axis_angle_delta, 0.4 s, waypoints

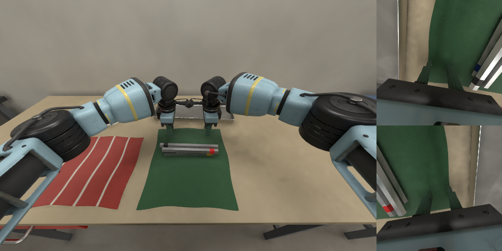R 620 -89 873, 0 0 -100, 100 0 0, 36. L 620 82 873, 1 0 -100, -100 2 -1, 36. Base. Head 0 43. Camera 207 0 1288, 73 0 -68, 0 -100 0

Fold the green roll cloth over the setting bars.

right position: -0.1 0.0 -1.0; rotation: 0.03 -0.19 -0.98 0.2
left position: 0.0 0.0 -1.0
head: 0.0 0.1
